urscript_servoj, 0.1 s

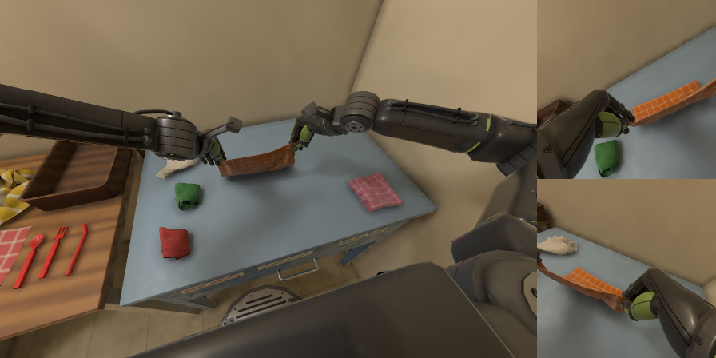R joints 88 68 -90 120 63 -51 67, 488 -207 984, 4 34 -94, 100 0 4, 0, tips 14 45 123, 22 51 126, 4 47 125, -12 46 122, -27 49 109. L joints 122 20 -127 114 59 -50 114, 491 16 984, 5 -20 -98, -100 0 -5, 0, tips 14 -55 121, 24 -54 127, 5 -38 120, -12 -47 122, -28 -49 110. Torso joints 413. Base. Head -15 52. Camera 95 -21 1374, 59 -16 -79, -26 -97 0
servoj([1.5317, 1.1879, -1.5690, 2.0936, 1.1059, -0.8947, 1.1713]) # right
rq_move(255) # right
set_thumb([0.014, 0.045, 0.123]) # right
set_index([0.022, 0.051, 0.126]) # right
set_middle([0.004, 0.047, 0.125]) # right
set_ring([-0.012, 0.046, 0.122]) # right
set_little([-0.027, 0.049, 0.109]) # right
servoj([2.1254, 0.3427, -2.2211, 1.9932, 1.0315, -0.8690, 1.9966]) # left
rq_move(255) # left
set_thumb([0.014, -0.055, 0.121]) # left
set_index([0.024, -0.054, 0.127]) # left
set_middle([0.005, -0.038, 0.120]) # left
set_ring([-0.012, -0.047, 0.122]) # left
set_little([-0.028, -0.049, 0.110]) # left
set_torso([0.413])
set_base([0.000, 0.000, 0.0000])
set_head([-0.2632, 0.9090])

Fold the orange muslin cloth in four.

servoj([1.4779, 1.2379, -1.5844, 2.1763, 1.0430, -0.8862, 1.2253]) # right
set_thumb([0.021, 0.082, 0.099]) # right
set_index([0.018, 0.025, 0.112]) # right
set_middle([0.005, 0.036, 0.118]) # right
servoj([2.0811, 0.3453, -2.2175, 2.0699, 0.9638, -0.9174, 2.0843]) # left
set_thumb([0.021, -0.085, 0.099]) # left
set_index([0.018, -0.024, 0.112]) # left
set_middle([0.006, -0.036, 0.118]) # left
set_little([-0.028, -0.050, 0.110]) # left
set_base([0.000, 0.000, 0.0002])
set_head([-0.2646, 0.9090])
